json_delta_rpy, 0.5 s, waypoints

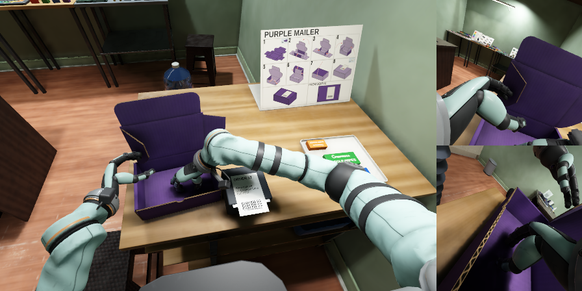R 403 19 834, 0 1 -100, 7 100 1, 32, tips 13 18 103, 17 61 105, 3 64 105. L 419 117 969, 51 -77 -38, -83 -55 0, 49, tips 13 -8 104, 17 -69 106, 3 -71 105. Base. Head -10 46. Camera 120 -14 1388, 61 -12 -78, -17 -99 2

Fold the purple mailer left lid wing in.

{"right": {"position": {"x": 0.2, "y": -2.2, "z": -7.7}, "rotation": {"roll": -0.4, "pitch": 0.0, "yaw": 0.0}, "grip": 0.53, "thumb": {"thumb_x": -0.4, "thumb_y": -6.3, "thumb_z": 0.9}, "index": {"index_x": 0.0, "index_y": 4.7, "index_z": 0.6}, "middle": {"middle_x": -0.1, "middle_y": 2.2, "middle_z": 0.7}}, "left": {"position": {"x": 37.0, "y": -27.9, "z": -2.6}, "rotation": {"roll": -0.1, "pitch": 0.1, "yaw": 13.7}, "thumb": {"thumb_x": 0.2, "thumb_y": -0.2, "thumb_z": -0.1}, "index": {"index_x": 1.4, "index_y": 0.1, "index_z": -1.1}, "middle": {"middle_x": 0.0, "middle_y": 0.2, "middle_z": 0.0}}, "base": {"forward": 0.1, "left": -0.1, "turn_left": 0.0}}
